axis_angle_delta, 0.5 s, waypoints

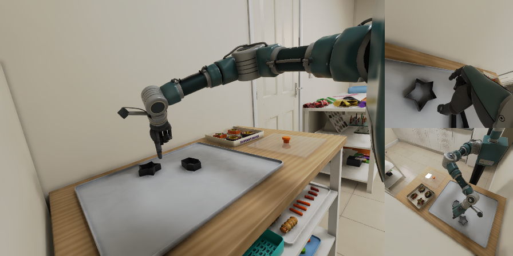R 673 -92 929, -1 0 -100, 77 -64 0, 49, tips 15 3 125, 15 91 126, 6 44 74, -10 40 66, -22 39 60. Base. Camera 128 314 1147, 65 -73 -21, -75 -65 -12

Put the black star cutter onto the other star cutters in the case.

position: 1.9 6.3 -1.5; rotation: 0.06 -0.10 0.99 6.0; gripper: 5.0; thumb: 0.0 0.0 0.0; index: 0.0 0.0 0.0; middle: 0.0 0.0 0.0; ring: 0.0 0.0 -0.1; little: 0.0 0.0 0.0
base: 0.0 0.0 0.0
